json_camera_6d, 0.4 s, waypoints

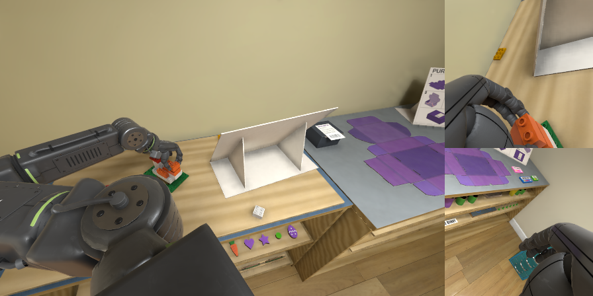R 570 247 75, 0 74 67, 82 -39 42, 81, tips 13 -10 103, 18 89 104, 3 90 105, -11 90 102, -24 88 86. L -170 58 615, 5 81 59, -53 52 -67, 26, tips 12 -20 104, 20 -58 105, 5 -58 105, -8 -35 47, -18 -35 43. Base. Head 55 42. Camera 571, 0 -74 -67
{"right": {"position": [0.570, 0.247, 0.075], "rotation": [-0.576, -0.547, 0.608, 0.818, -0.389, 0.425], "gripper": 0.081, "thumb": [0.013, -0.010, 0.103], "index": [0.018, 0.089, 0.104], "middle": [0.003, 0.090, 0.105], "ring": [-0.011, 0.090, 0.102], "little": [-0.024, 0.088, 0.086]}, "left": {"position": [-0.170, 0.058, 0.615], "rotation": [0.847, 0.274, -0.455, -0.529, 0.522, -0.670], "gripper": 0.026, "thumb": [0.012, -0.020, 0.104], "index": [0.020, -0.058, 0.105], "middle": [0.005, -0.058, 0.105], "ring": [-0.008, -0.035, 0.047], "little": [-0.018, -0.035, 0.043]}, "base": [0.000, 0.000, 0.000], "head": [0.957, 0.733]}

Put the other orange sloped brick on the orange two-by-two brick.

{"right": {"position": [0.570, 0.247, 0.075], "rotation": [-0.576, -0.547, 0.608, 0.818, -0.389, 0.425], "gripper": 0.081, "thumb": [0.013, -0.010, 0.103], "index": [0.018, 0.089, 0.104], "middle": [0.003, 0.090, 0.105], "ring": [-0.011, 0.090, 0.102], "little": [-0.024, 0.088, 0.086]}, "left": {"position": [-0.172, 0.059, 0.616], "rotation": [0.848, 0.273, -0.455, -0.528, 0.522, -0.670], "gripper": 0.011, "thumb": [0.015, -0.048, 0.094], "index": [0.018, -0.042, 0.100], "middle": [0.005, -0.046, 0.100], "ring": [-0.008, -0.035, 0.047], "little": [-0.018, -0.035, 0.043]}, "base": [0.000, 0.000, 0.000], "head": [0.957, 0.733]}
